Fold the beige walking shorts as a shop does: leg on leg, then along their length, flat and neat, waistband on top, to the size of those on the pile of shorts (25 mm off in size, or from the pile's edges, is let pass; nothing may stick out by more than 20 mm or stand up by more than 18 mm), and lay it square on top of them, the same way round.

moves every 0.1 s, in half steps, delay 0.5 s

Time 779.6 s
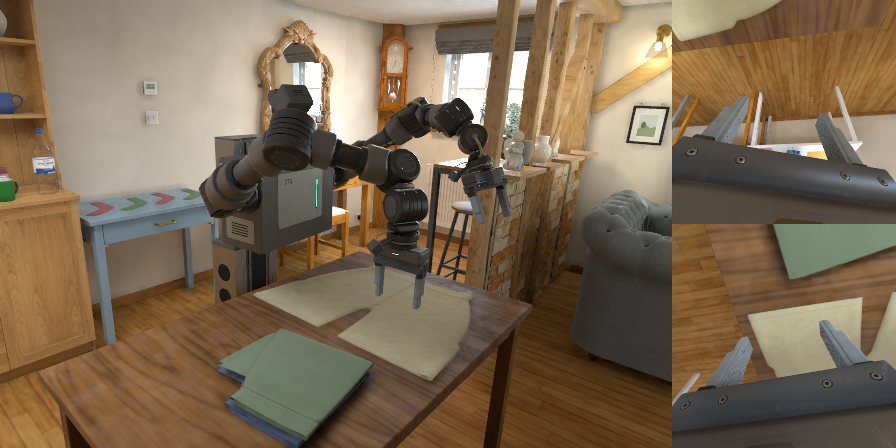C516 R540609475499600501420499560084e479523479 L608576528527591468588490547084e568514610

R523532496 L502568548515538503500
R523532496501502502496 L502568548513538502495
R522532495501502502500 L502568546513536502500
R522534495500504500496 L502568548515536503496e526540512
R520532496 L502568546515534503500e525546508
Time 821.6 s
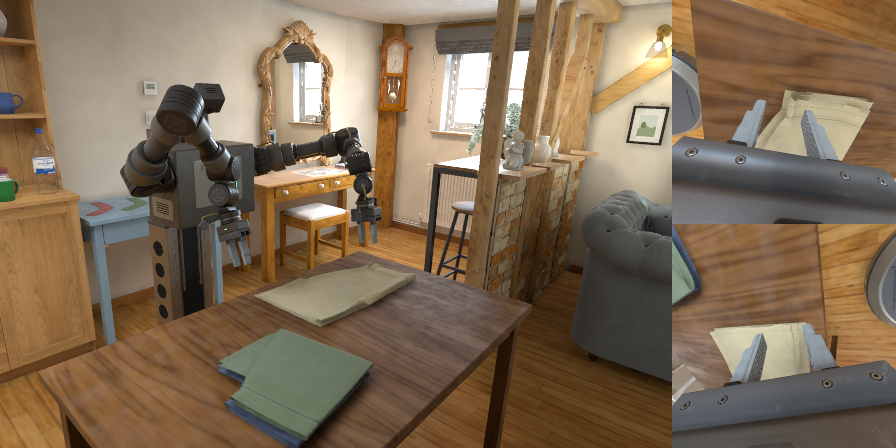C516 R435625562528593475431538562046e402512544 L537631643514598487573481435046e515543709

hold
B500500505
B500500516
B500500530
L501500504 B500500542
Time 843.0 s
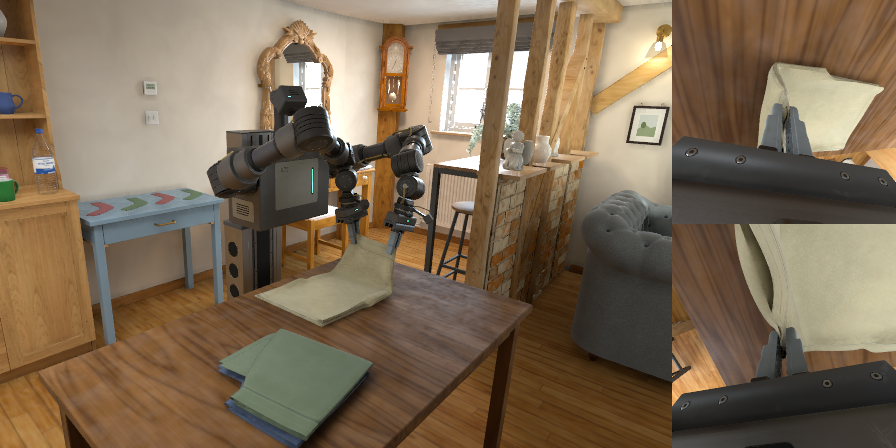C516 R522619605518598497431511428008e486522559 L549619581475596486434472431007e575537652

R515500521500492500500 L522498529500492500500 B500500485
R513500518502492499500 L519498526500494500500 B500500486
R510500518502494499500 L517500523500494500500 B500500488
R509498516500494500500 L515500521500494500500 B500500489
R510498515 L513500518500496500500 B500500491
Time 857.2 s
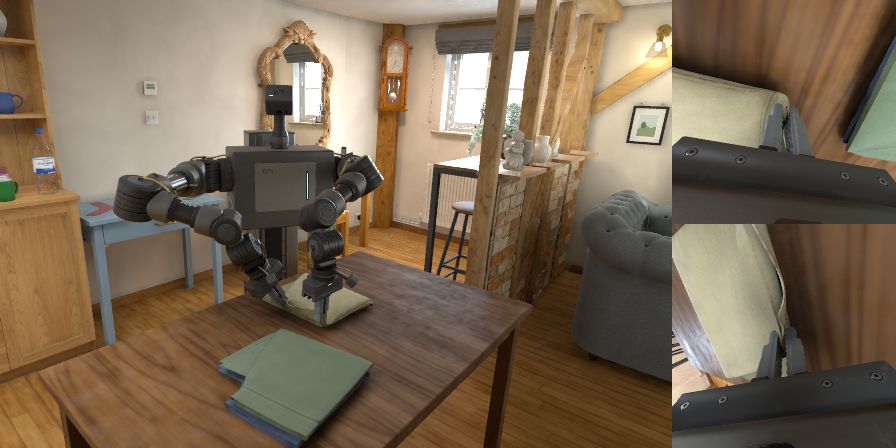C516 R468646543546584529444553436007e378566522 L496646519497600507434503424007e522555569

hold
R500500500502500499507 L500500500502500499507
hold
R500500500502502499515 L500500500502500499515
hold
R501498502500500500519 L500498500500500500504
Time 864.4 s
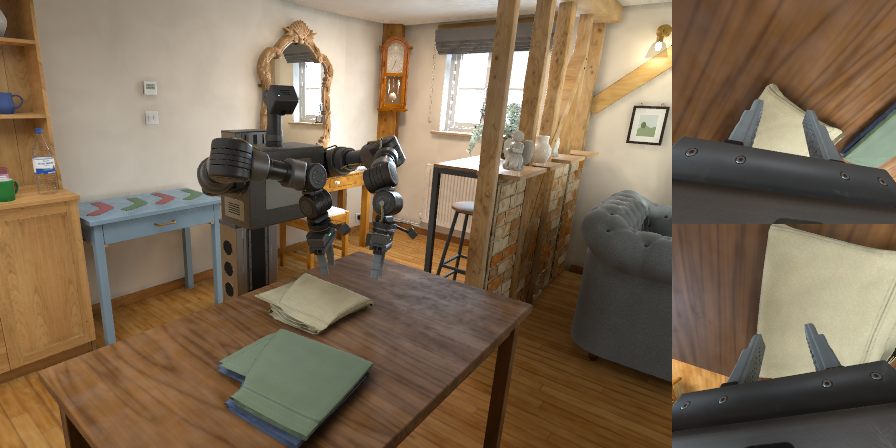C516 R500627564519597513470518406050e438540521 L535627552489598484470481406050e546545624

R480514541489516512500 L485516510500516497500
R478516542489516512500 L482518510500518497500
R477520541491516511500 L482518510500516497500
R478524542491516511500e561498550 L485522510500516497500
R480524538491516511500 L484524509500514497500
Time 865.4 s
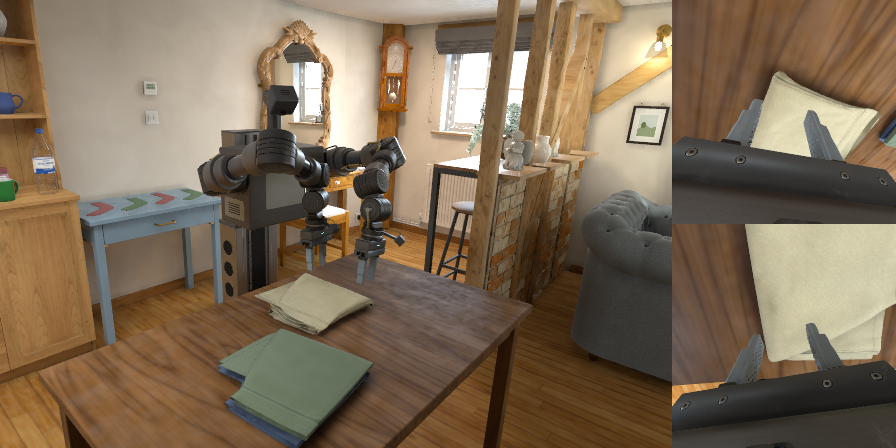C516 R490634583503600494444496417053e464536538 L527634556489599487446484418053e547546624

R493512514495506504500 L494512502
R497504505
hold
hold
hold
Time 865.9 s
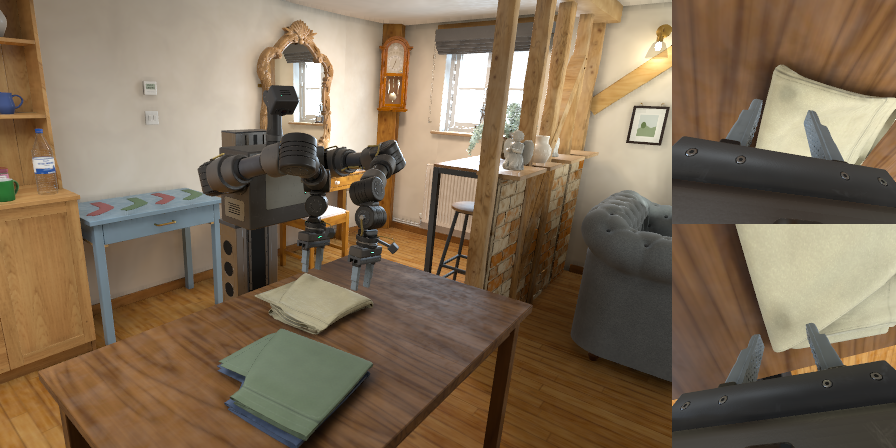C516 R485640592494599487436486424053e477539550 L524640558490599488436484425056e547549623

hold
R501506502 L500506500
R501514502 L500514500
R503520500 L500520500
R502524499502498499500 L500524500
R502524499 L500524500
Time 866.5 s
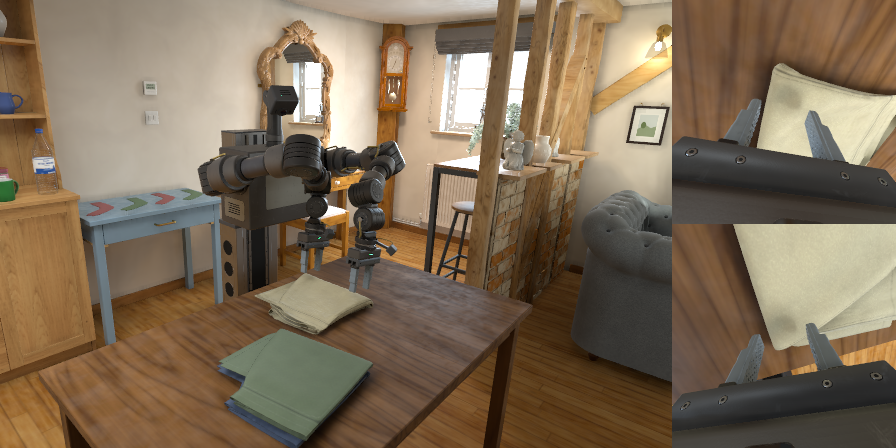C516 R485641593492599485435484426053e480540553 L524641558490599488435484425056e546550623

R500524500 L499524498
R503520500 L502522499
R503518500 L502518499
L500510500
hold
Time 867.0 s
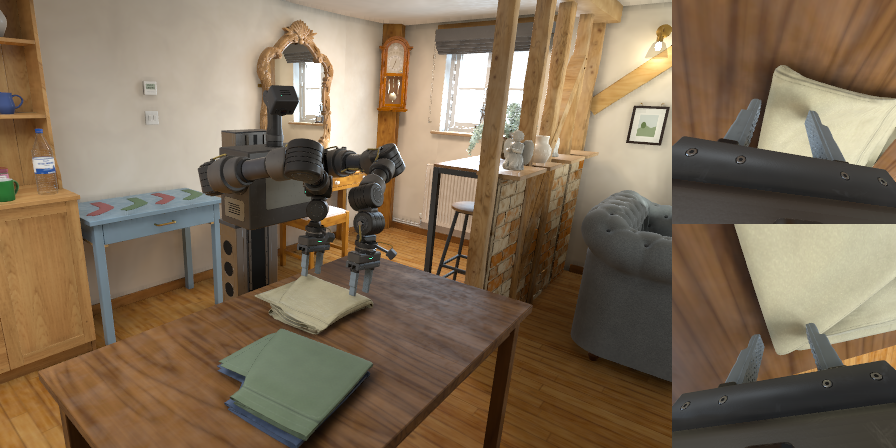C516 R485645593493599486435484425053e481544553 L524645558490599488435484425056e546552622

hold
hold
L500500500501500502500
R500500500501500502500
L500500500
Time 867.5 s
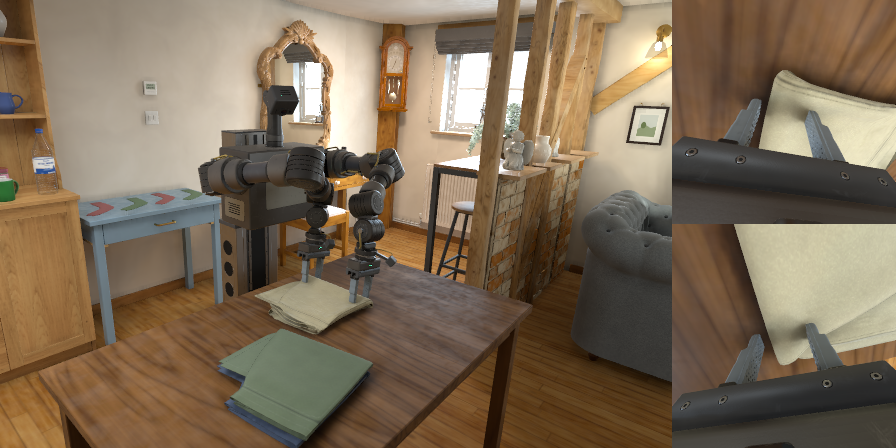C516 R486650593493599486435485425053e482548553 L524650558490599488435484425056e546556622

hold
hold
R500502500
L500502500
R500504500 L500506500
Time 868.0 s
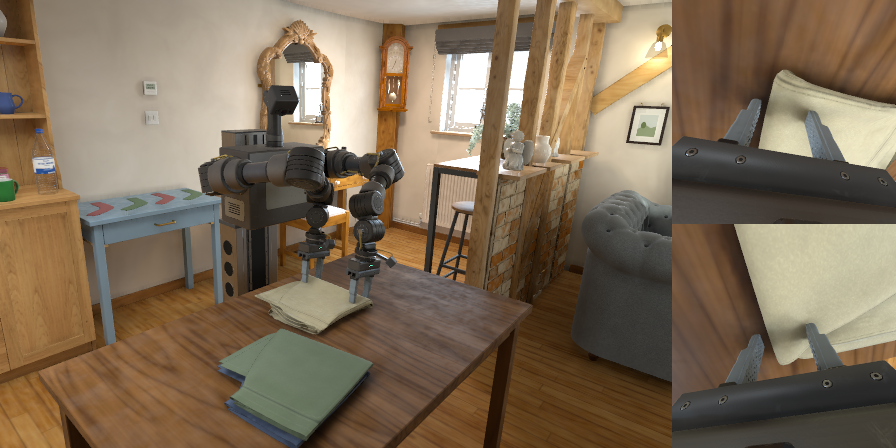C516 R486649593493599486436485425053e482548553 L524650558489599489435484425056e546556621

R500504500 L500506500
R500506500 L500506500
R500506500 L499506498
L497506500
R499504498 L499504498
R499504498 L500504500
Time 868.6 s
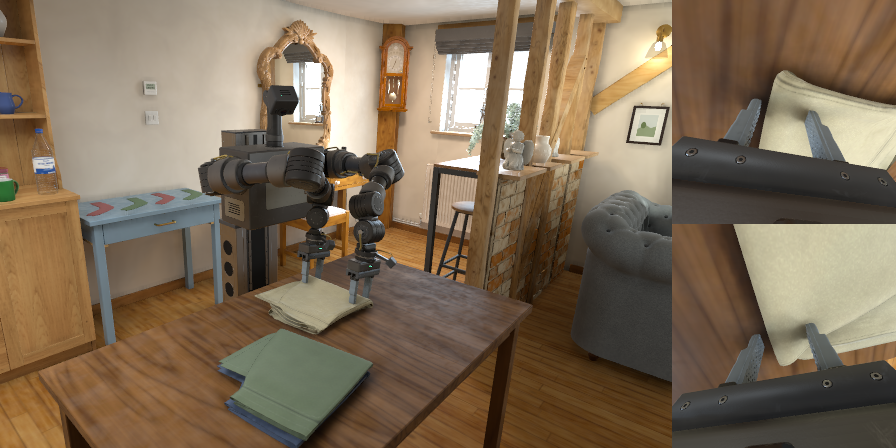C516 R486650593492599486436485425053e482549552 L524650558489599489435485425056e546557621

hold
hold
hold
hold
R500502500 L499504498498502501500
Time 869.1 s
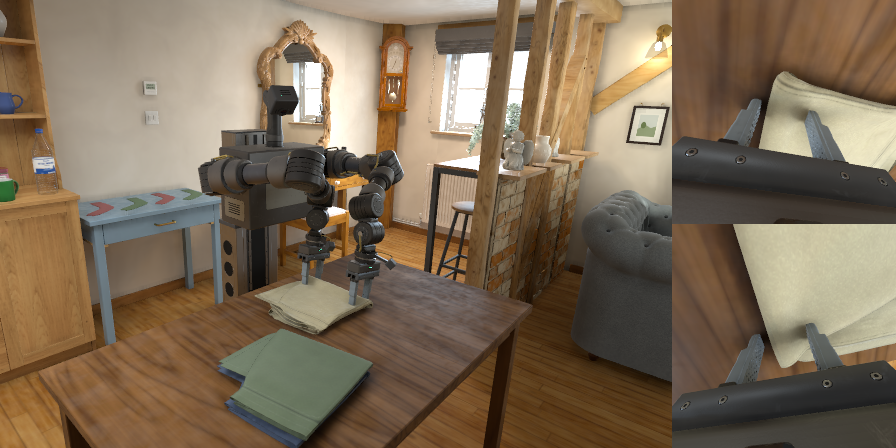C516 R486651593492599486436485425053e482550552 L524651558489599489435484425056e546557621

R500504500499502498497 L499504498498502501495
R499504498 L499506498
R497504497498500501494 L497506497498500501491
L496504495
R497504497498500501496 L496504495498500501496
R496504495497500503500 L496504495
R496504495497500503496 L497504497498500501495
R495504494 L496504495497500503500
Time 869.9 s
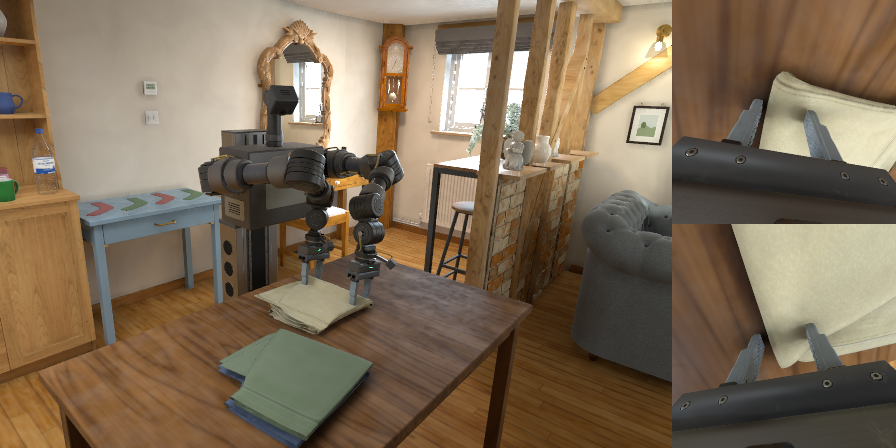C516 R485651593493599486435485426047e482550552 L523651558489599488435484426049e546557621

R495502494498500501494 L496504495497500503495
R493504492497500503500
R496502495497500503496 L496504495498500501494
R496502495 L496504495
R498504494500500503495 L495504494498500501495
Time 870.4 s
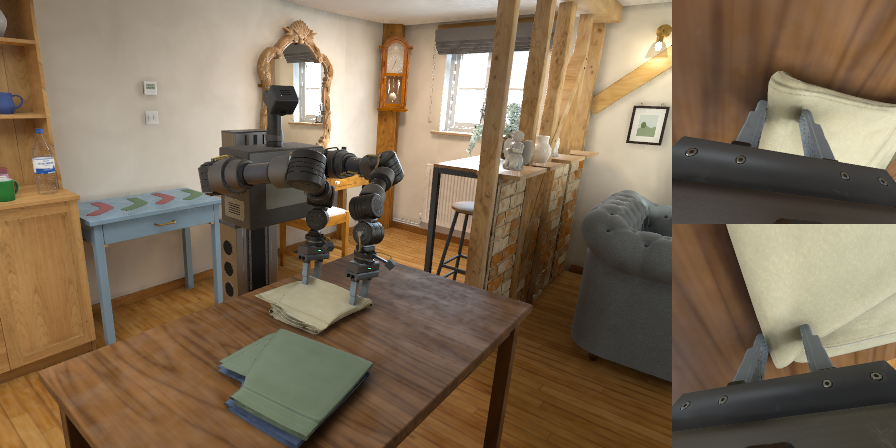C516 R485651592492598484435483426041e483550553 L523651557488598487435482426040e546558621

R496504493 L495504494498500501500
R495502494498500501495 L495506494498500501495
R495502494 L496504495498500501500
R496504495497500503495 L497504497498500501495
R496504495 L496504495497500503500
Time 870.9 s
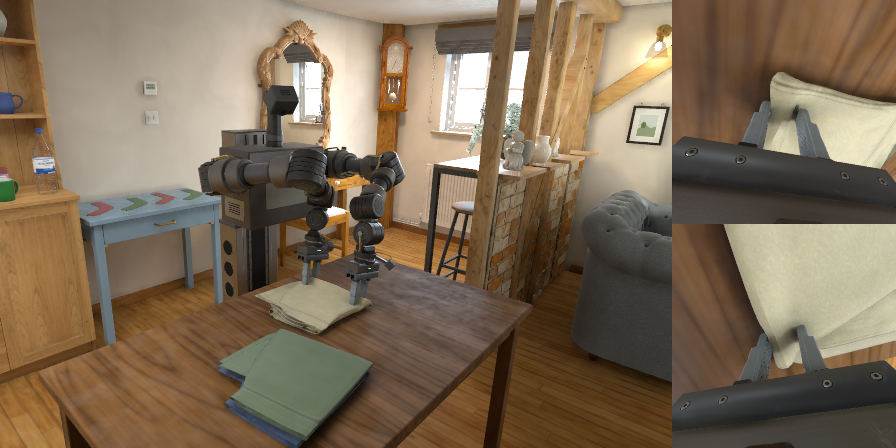C516 R484651591490598482436480426028e483550554 L522651556487598485435480426029e547558622

R495504494498500501494 L496506495500500503495
R495504494498500501500 L496504495500500503500
R495504494500500503491 L495504494498500501490
R495502494500500503491 L495504494498500501490
R496504493498500501493 L498506494498500501492
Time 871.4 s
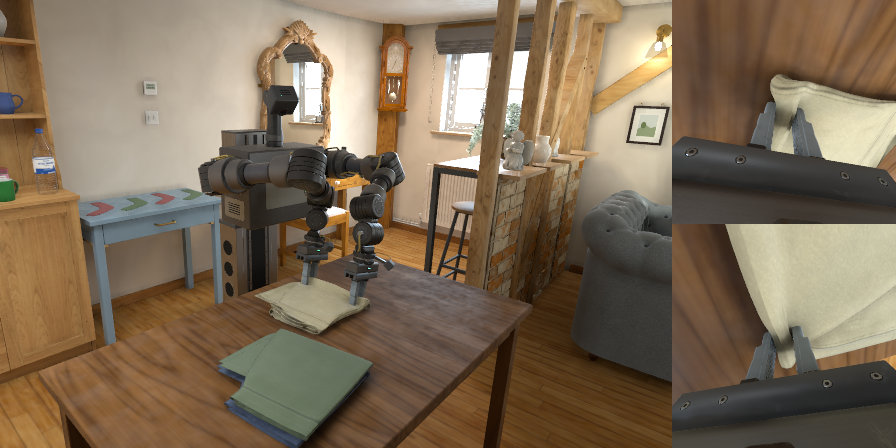C516 R483651590489597481436478426022e483550554 L521651555486598483436478427021e547559622

R496504495498500501495 L499506496498500501492
R497504497498500501495 L500506497500500500493
R499506498501500502495 L500506497500500500493
L500506497500500500494
hold
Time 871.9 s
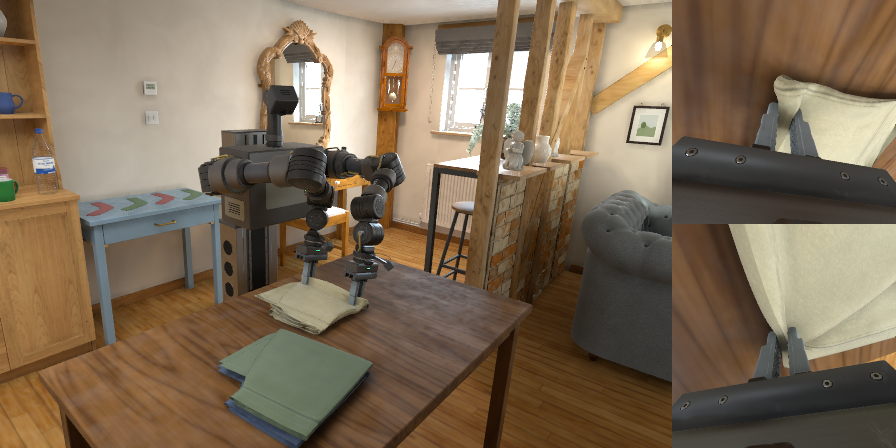C516 R482651589488597480436477427010e483549554 L520651555484597482436476427014e548559622

hold
hold
hold
R497498497e498490501 L499498496500500497500
R496492495500502500500e498478504 L498492494500498497500
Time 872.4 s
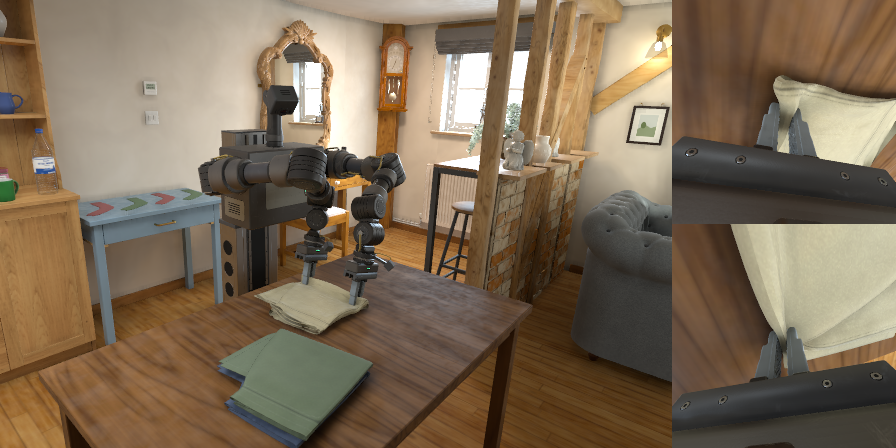C516 R482651589487597479436476427009e483549554 L520651554483597481436475427013e548560623

R495484494e495468507 L495484494
R495478494500500500500e491462502 L495478494
R495470494e487462498 L495472494
R495466494e485462495 L495468494498500501500
R493464492 L495462491
R493460492502500499500 L495458491498500501500
R493454492 L494454490498500501500
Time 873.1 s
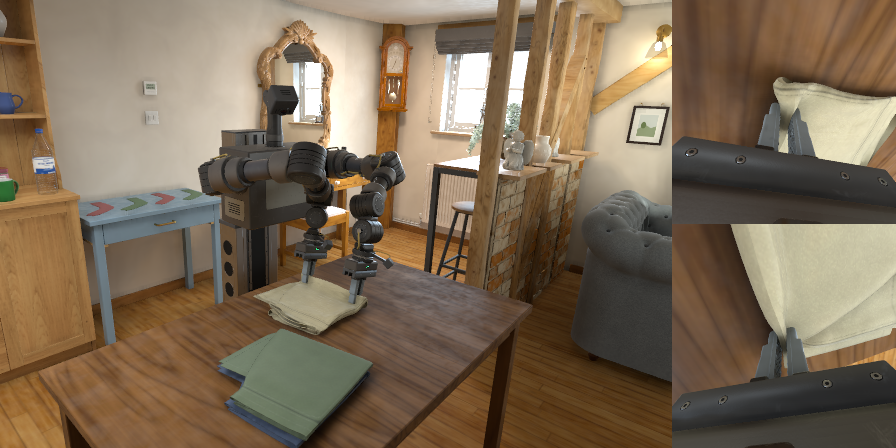C516 R482649588487597479436476427008e483545555 L520649553484597481437476427011e547558622

R492452491 L492452491497500503500
R492448491 L492448491
R494446490 L495444491498500501500
R494442490 L492442488498500501500
R492440488 L492440488497500503500
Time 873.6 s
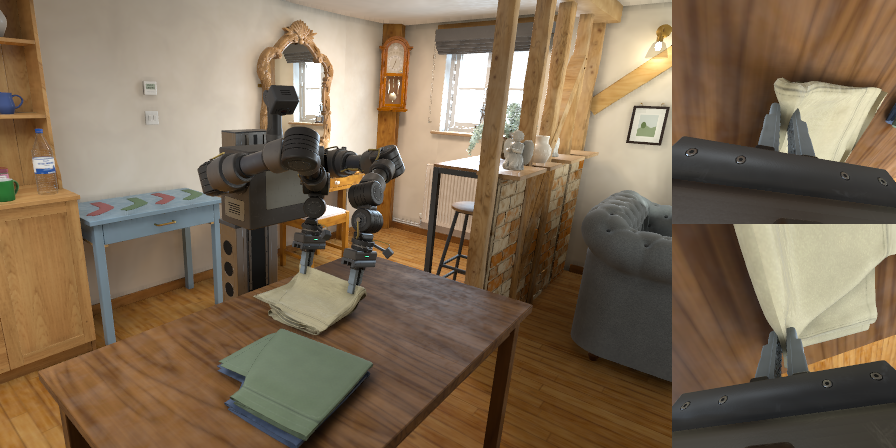C516 R480639586488597480436477427008e478536554 L518639552483597480437474427011e546553622

R492438488502500499500 L492438488
R494436490 L494436490497500503500
R494436490e448446497 L494436490
R492436488e448448500 L494436490498500501500
R494436490e446454499 L495434488497500503500
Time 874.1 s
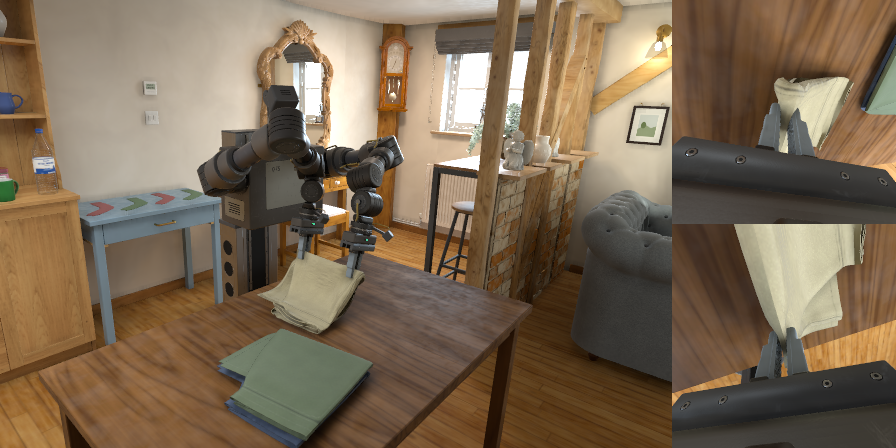C516 R479625583488597480436477427008e470524551 L516625549482596478437472427011e545545623

R494438490e449460499 L494436487
R495438488e449462499 L494438490
R494440490501500502500e449464502 L494440490498500501500
R494444490e450466503 L497442490497500503500
R495448491500500500500e456468507 L495446491
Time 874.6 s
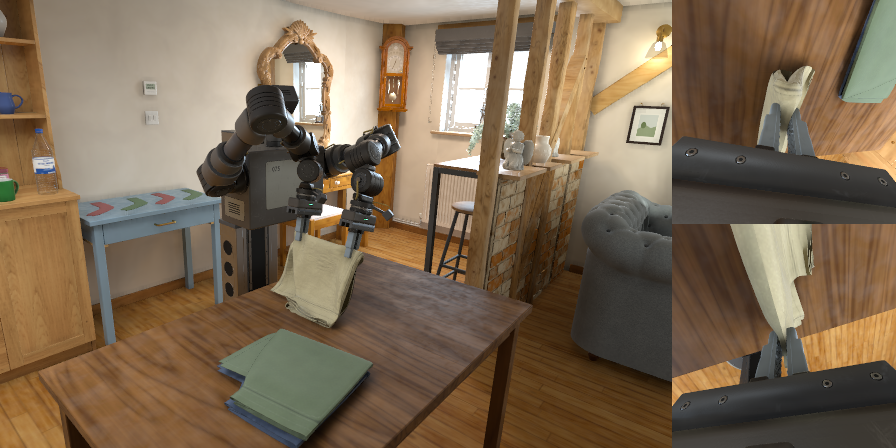C516 R477609580489597481436478427008e456510549 L515609546480595476438469428011e541536624

R498450491e458464515 L496450493
R498454494e457460524 L496456493498500501500
R496460493500500500500e462468520 L496460493
R498466494e469480510 L498464494497500500500
R499472496e478488505 L500470494
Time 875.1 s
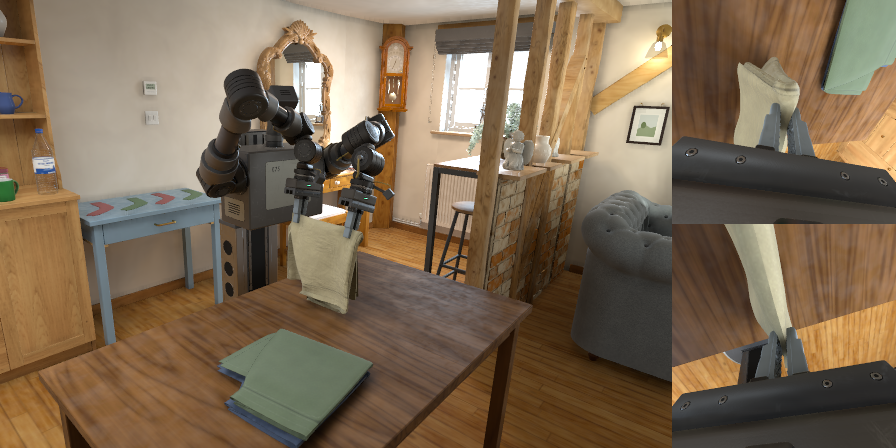C516 R475593577488598482436479426008e443501550 L513593543478594475438467429011e536528625

R499476496500500500500e483490504 L499478496498500501500
R499486498 L500486497
R500494500
hold
hold
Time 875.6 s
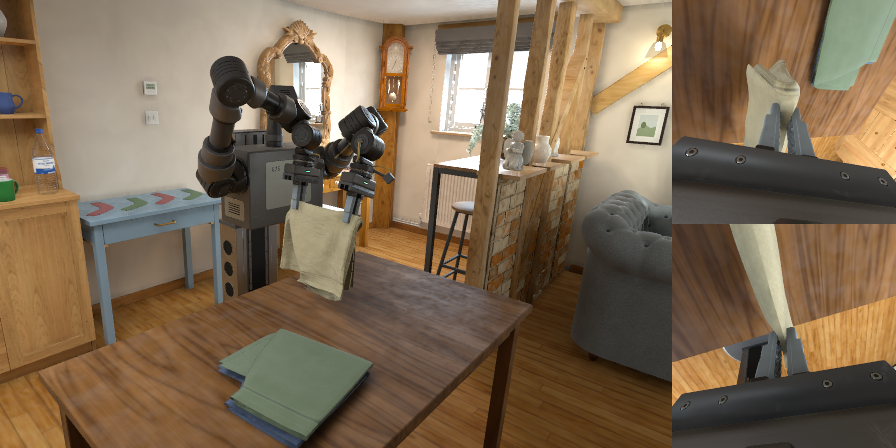C516 R475583575489598482436479426008e433493554 L512583541478594473439465429011e529523625

hold
hold
hold
hold
hold
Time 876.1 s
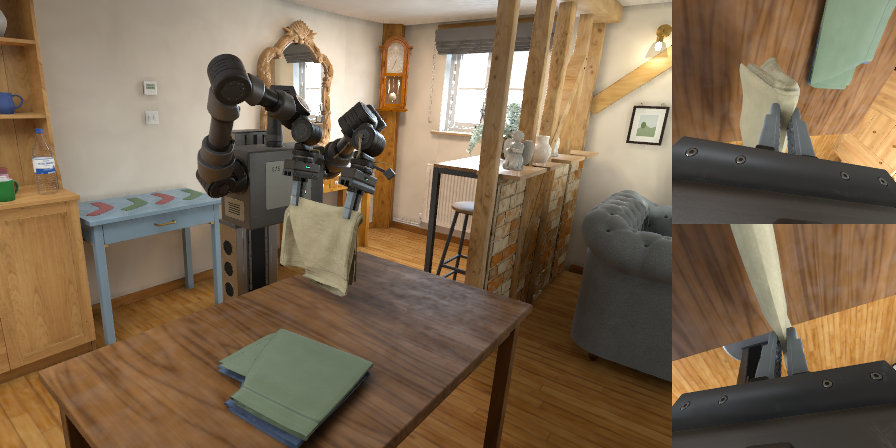C516 R475580575489598482436479426008e431492555 L512580541477594473439465429011e528521625

hold
hold
hold
hold
hold
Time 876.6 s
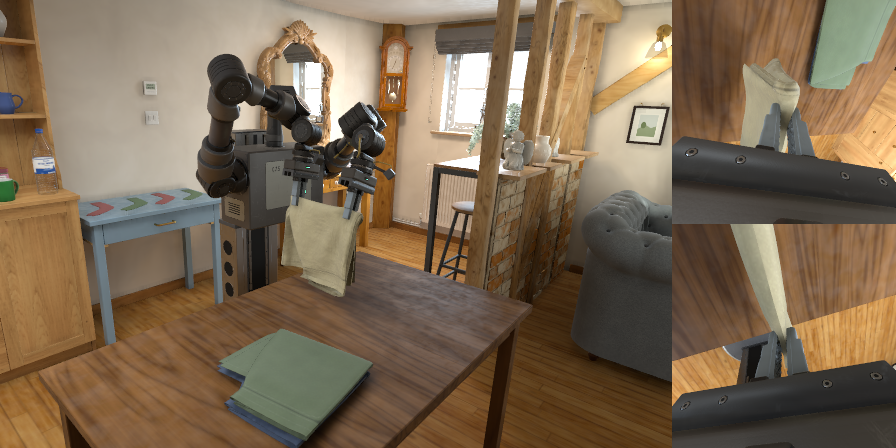C516 R474580575489598482436479426008e431492555 L512581541477594473439465429011e528521625

hold
hold
hold
hold
hold
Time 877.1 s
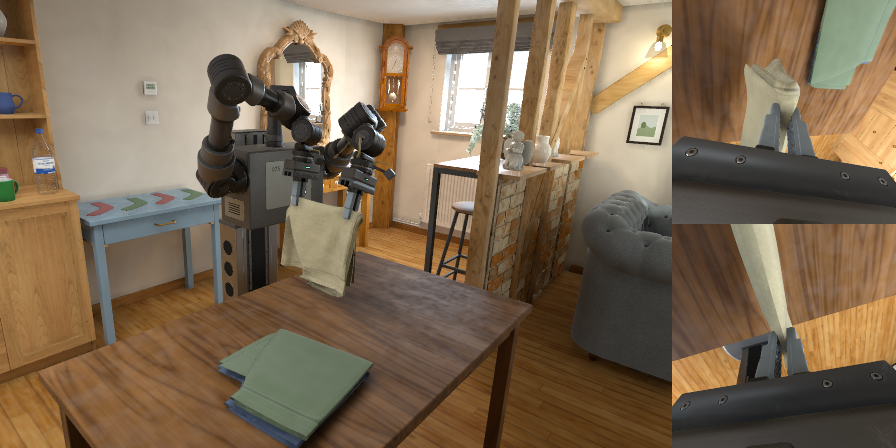C516 R474580575489598482436479426008e431492555 L512581541477594473439465429011e528521625

hold
hold
hold
hold
hold
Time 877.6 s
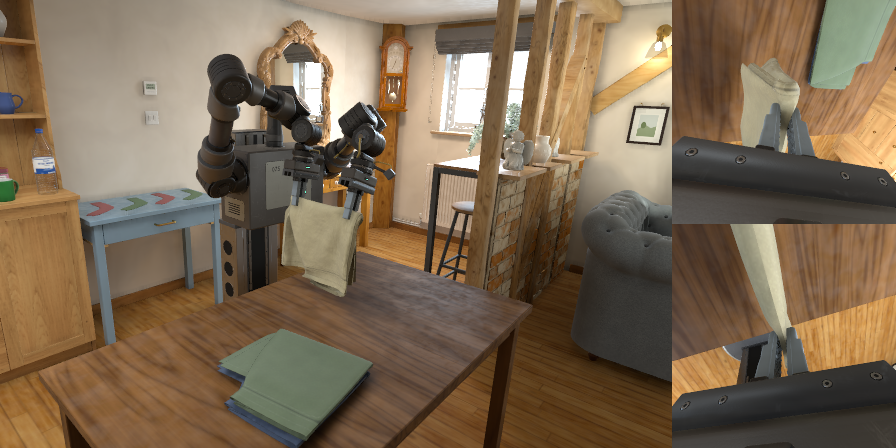C516 R475580575489598482436479426008e431492555 L512581541477594473439465429011e528521625

hold
hold
hold
hold
hold
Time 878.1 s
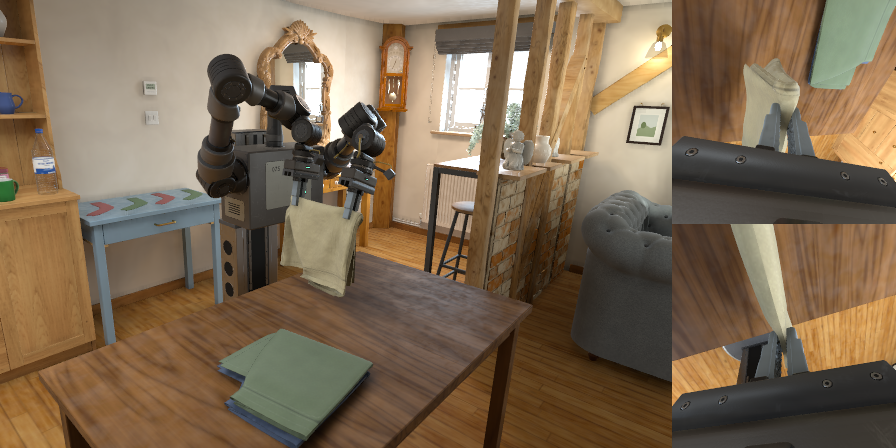C516 R475580575489598482436479426008e431492555 L512581541477594473439465429011e528521625

hold
hold
hold
hold
hold
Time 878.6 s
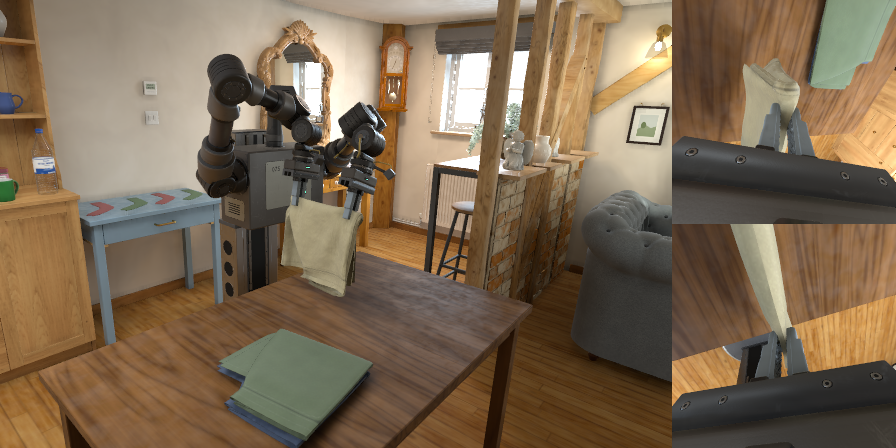C516 R475580575489598482436479426008e431492555 L512581541477594473439465429011e528521625

hold
hold
hold
hold
hold
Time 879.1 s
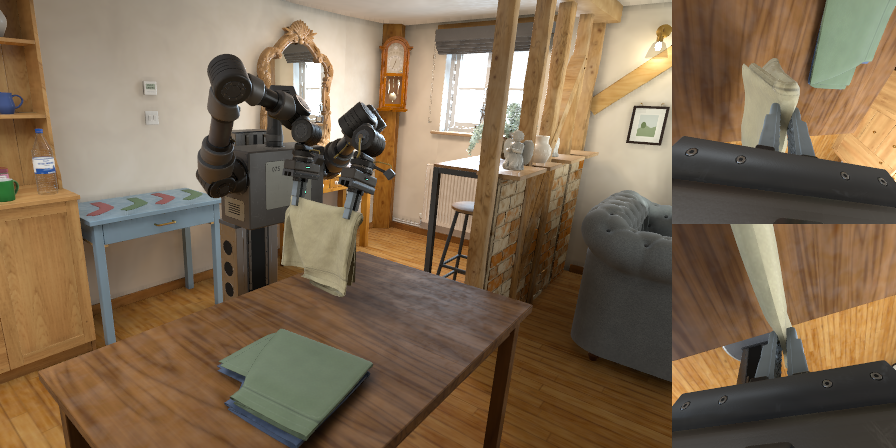C516 R475580575489598482436479426008e431492555 L512581541477594473439465429011e528521625

hold
hold
hold
hold
hold
hold
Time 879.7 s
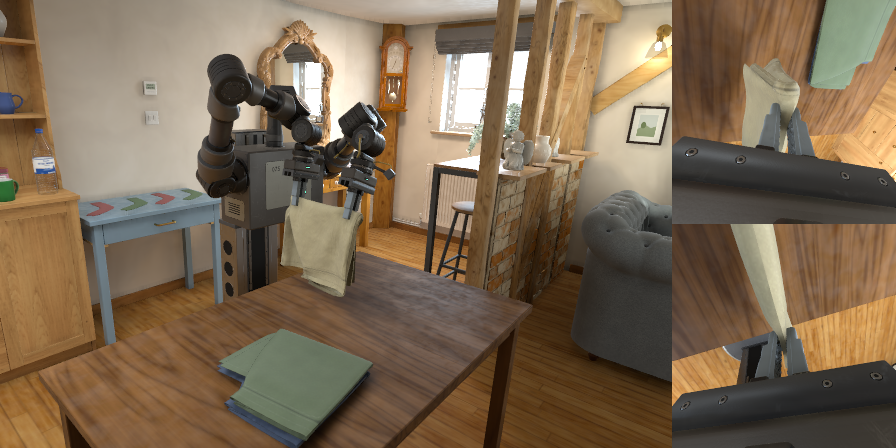C516 R475580575489598482436479426008e431492555 L512581541477594473439465429011e528521625

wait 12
B500500493
B500500482
L497498500 B500500468
R494498500 B500500455
L493500498 B500500444
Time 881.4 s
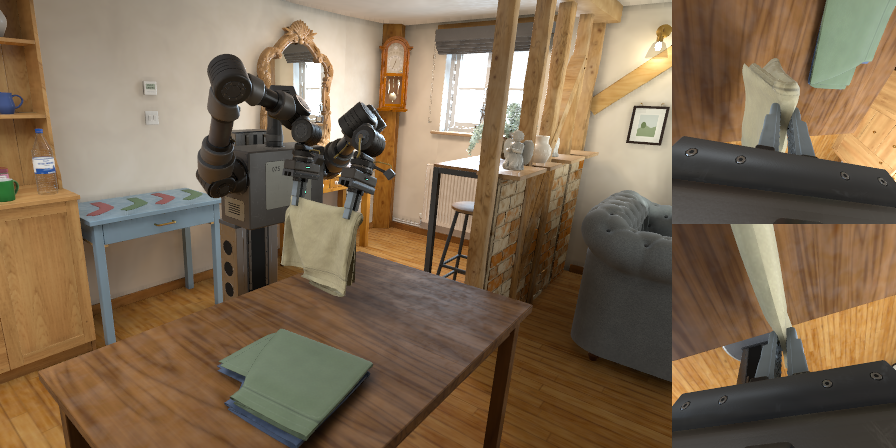C516 R475580575489598482436479426008e431492555 L512581541477594473439465429011e528521625

B500500437
R498500501 L497498500500502500500 B500500430
B500500426
B500500423
B500500424
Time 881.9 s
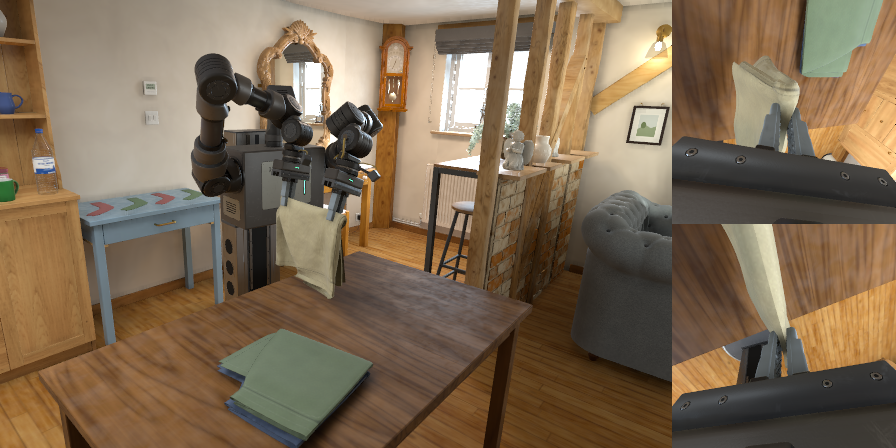C516 R464580572487598483428479434008e422492556 L498581533474593476432464436011e524521617

R498498501 B500500427
B500500433
L503498503500500500495 B500500440
L503498500500500500495 B500500450
L503498500498500501495 B500500461
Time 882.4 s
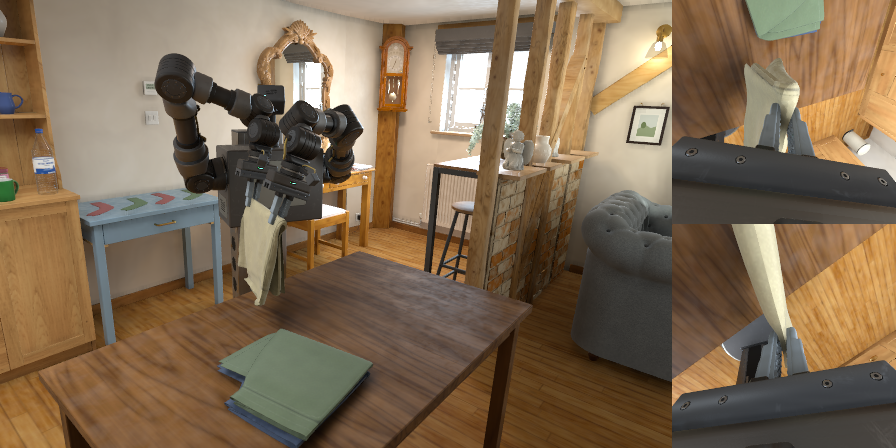C516 R438581568483598487413479455008e393492564 L460581522469594484417465458010e507521596

B500500473
R506498500 L506500500 B500500486
L506500500500500500500 B504500496
B515500501
B529500501
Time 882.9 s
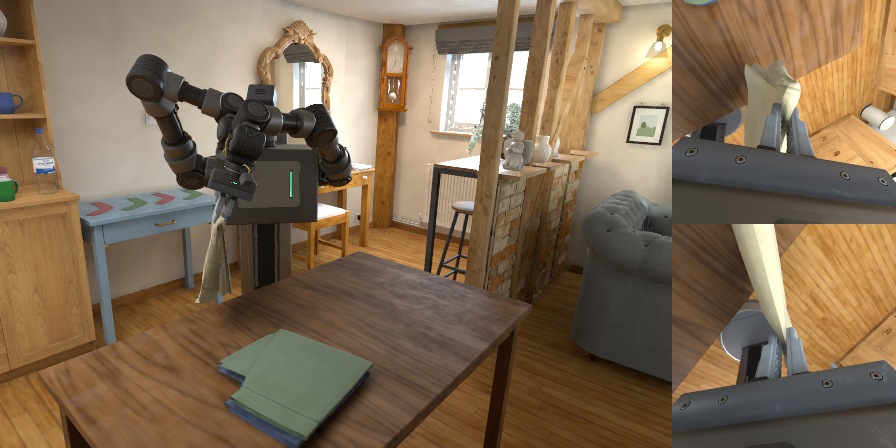C516 R416580570481598492405479476008e370492577 L427581520466594491409465478008e489521582

B542500501
B552500500
B558500500
B558500500
B557500500
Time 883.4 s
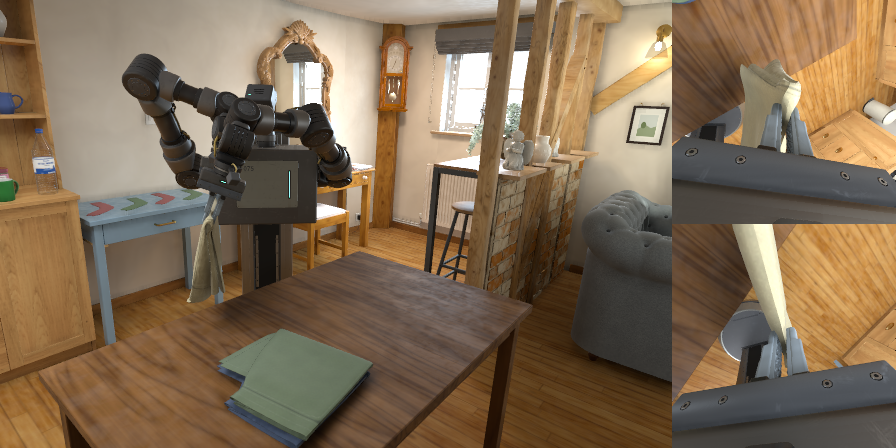C516 R413580568480598492404479480008e366492578 L423580518465593491408464481008e486521576

B550500500
B541500500
B527500500
B512500500
hold
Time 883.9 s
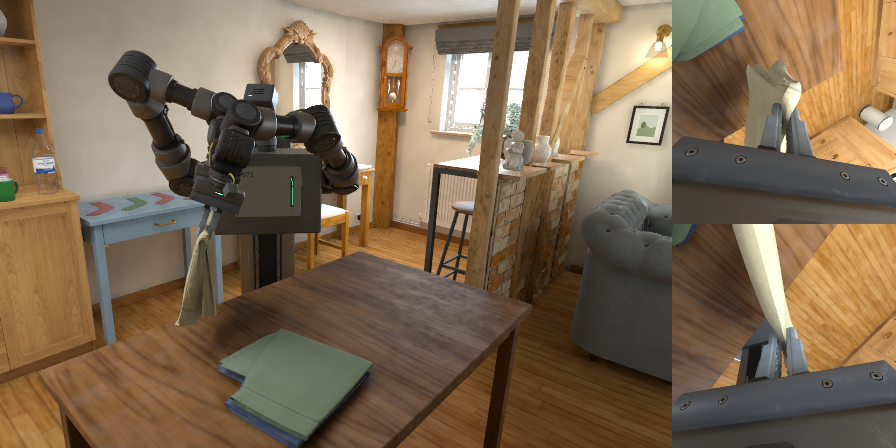C516 R418581538480598493404479480008e371492551 L428581488465594492408465481008e490521549

L499492511
hold
hold
hold
hold
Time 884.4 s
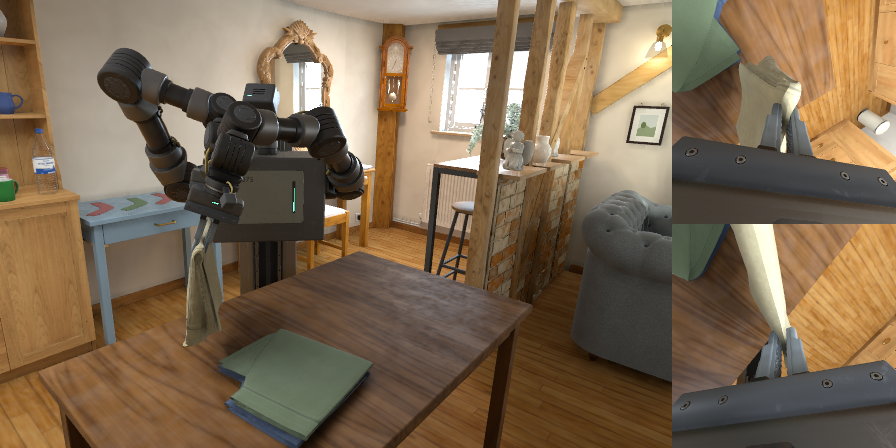C516 R421581522480598493404479480008e374492532 L431581472465594493408465481008e494521530

hold
hold
hold
hold
hold
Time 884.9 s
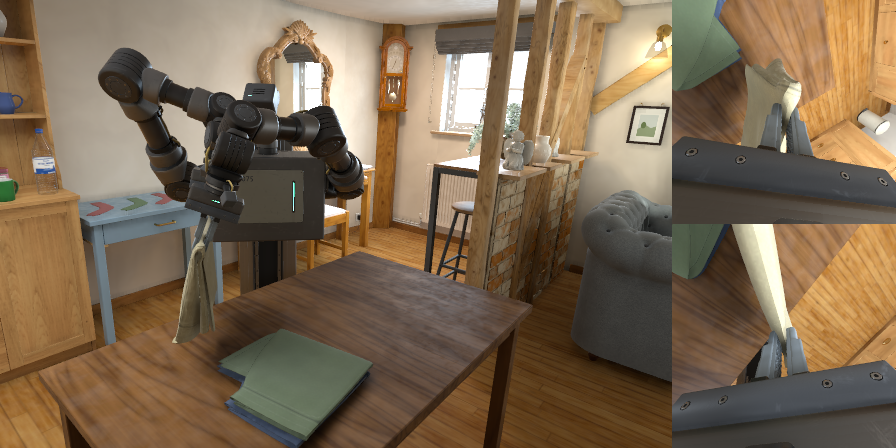C516 R421581523480598493404479480008e374492533 L431581473465594492408465481008e494521531

hold
hold
hold
hold
hold
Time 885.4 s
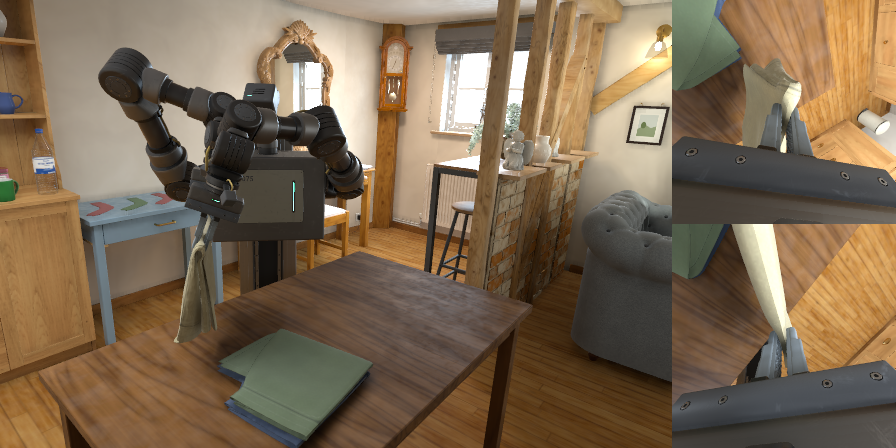C516 R421580523480598492404479480008e374492533 L431581473465594492408465481008e494521531

hold
hold
hold
hold
hold
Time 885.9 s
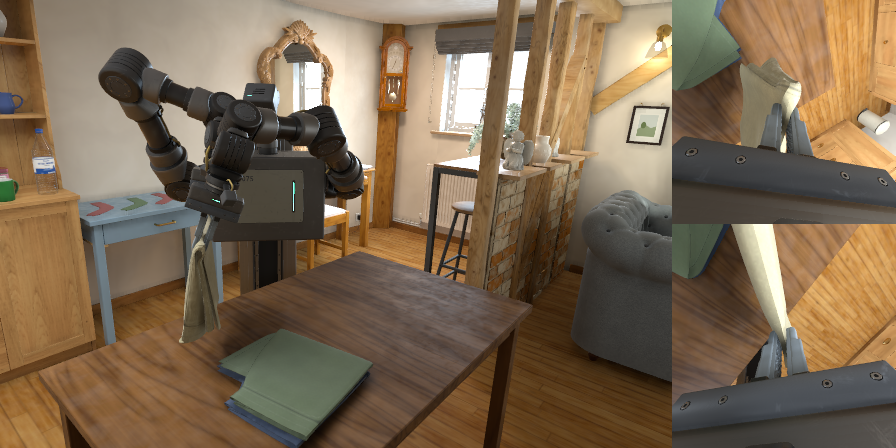C516 R421580523480598492404479480008e374492533 L431581473465594492408465481008e494521531

hold
hold
hold
hold
R500500494 L505498496
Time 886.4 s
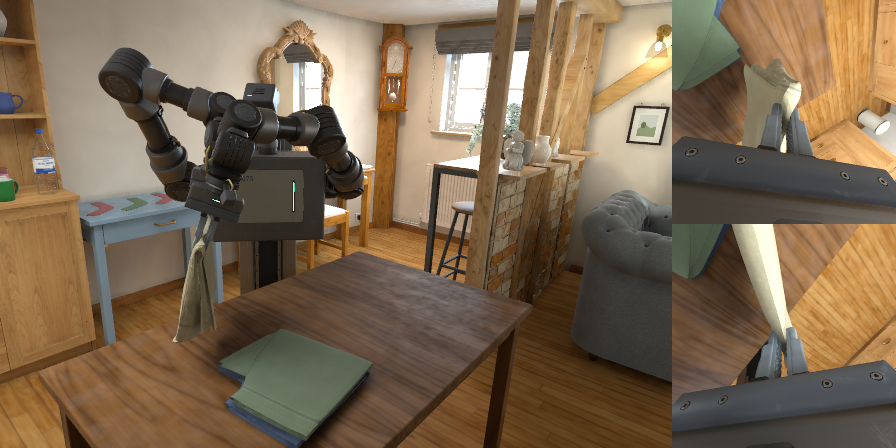C516 R421580523480598492404479480008e374492533 L431581473465594492408465481008e494521531

R502500487 L509498489500500503500
R503500482498498501500 L514500483500498506500
R505500478498494504500 L519500479500494506500
R506500471498492504500e519492507 L522498473500490506500
R505500466498490504500e523486515 L525498471498488507500
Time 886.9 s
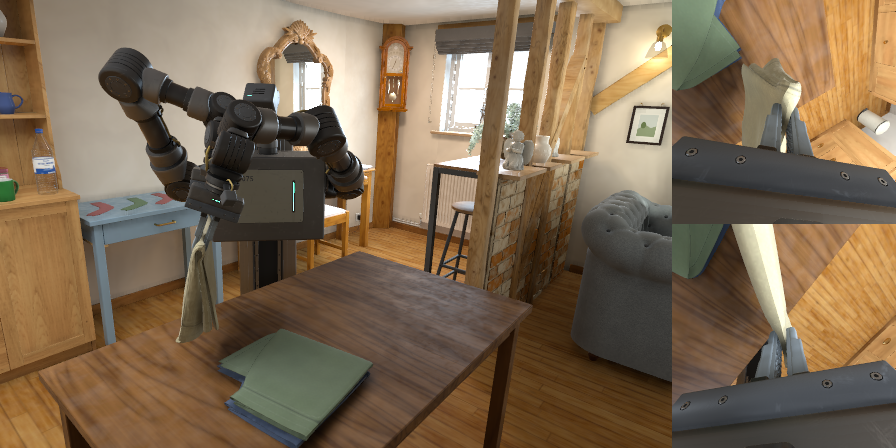C516 R421580523480598492404479480008e374492533 L431581473465594492408465481008e494521531

R506498461498488504500e523490512 L528500468498488507500
R508500457498486504500 L530500464498488507500
R508500451497486505500 L533500459497486508500
R507500447495484507500 L535500454497484508500
R510500444495482507500 L538500455497482508500
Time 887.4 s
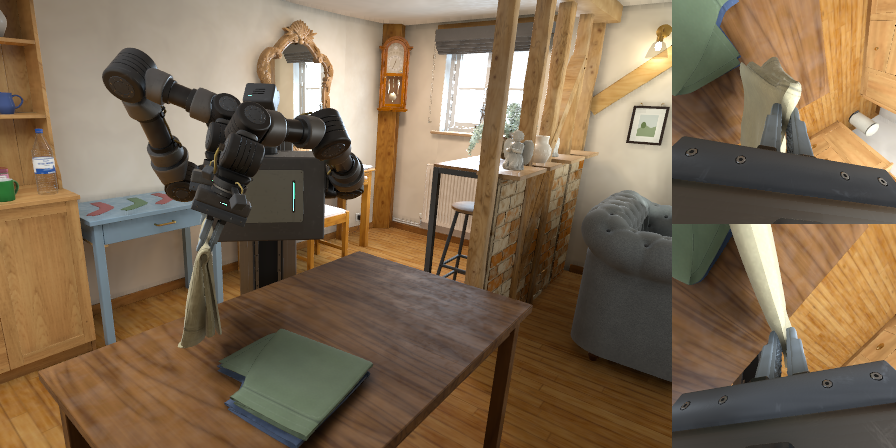C516 R422581517478597491406477476008e377492532 L435581468462592490411461476008e496523529

R510500441497482505500 L539500453495480510500
R509500437494480505500 L541500452493480511500
R511502433494480505500 L542500448493480511500
R512502431495480507500e535508491 L544500447495480510500
R511500430495480507500e536508493 L542502448494480508500
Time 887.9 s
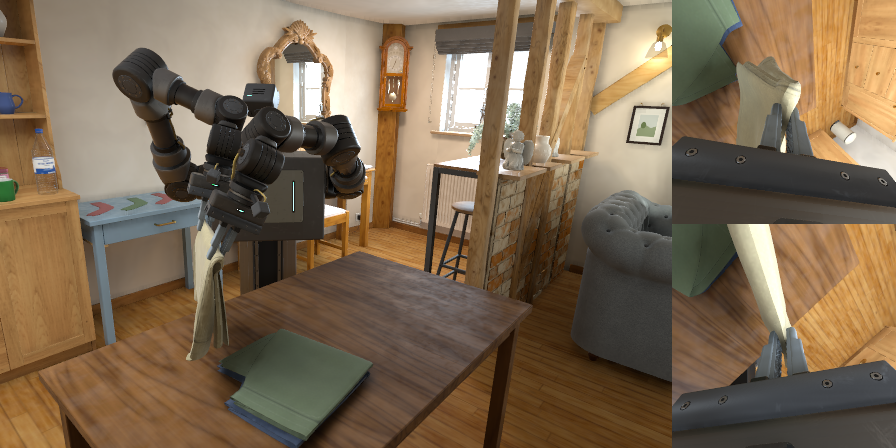C516 R424581505475596486411472464008e384491532 L443581457457589483418454466008e503526527

R513500429492478507500 L541500449492480509500
R513500429492478507500 L544500449492478509500
R514500427494478505500 L544498449492478509500
R515500429494478505500 L539500451492480509500
R512502431493480504500 L539500453491480508500
